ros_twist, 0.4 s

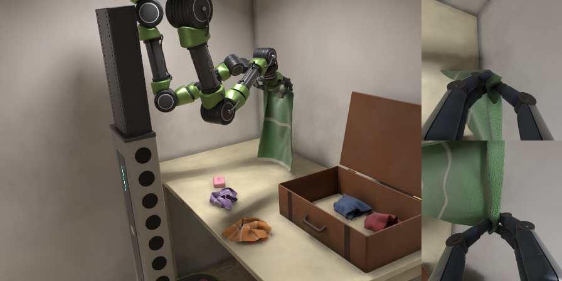R 605 -11 412, 80 32 -50, 46 19 87, 0, tips 0 -6 145, 12 7 148, -12 5 148. L 599 170 412, 59 28 -76, 80 -13 58, 0, tips 0 4 144, 12 -8 147, -12 -5 147. Base. Camera -469 -1557 815, 38 87 -31, 90 -43 -9

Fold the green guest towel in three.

right_twist: {linear: {x: 0.000, y: 0.000, z: 0.000}, angular: {x: 0.00, y: 0.00, z: 0.00}}
right_gripper: {position: 0.000}
right_thumb: {thumb_x: 0.000, thumb_y: 0.000, thumb_z: 0.000}
right_index: {index_x: 0.000, index_y: 0.000, index_z: 0.000}
right_middle: {middle_x: 0.000, middle_y: 0.000, middle_z: 0.000}
left_twist: {linear: {x: 0.001, y: -0.003, z: 0.000}, angular: {x: -0.01, y: 0.00, z: 0.01}}
left_gripper: {position: 0.000}
left_thumb: {thumb_x: 0.000, thumb_y: 0.000, thumb_z: 0.000}
left_index: {index_x: 0.000, index_y: 0.000, index_z: 0.000}
left_middle: {middle_x: 0.000, middle_y: 0.000, middle_z: 0.000}
cmd_vel: {linear: {x: 0.000, y: 0.000}, angular: {z: 0.000}}
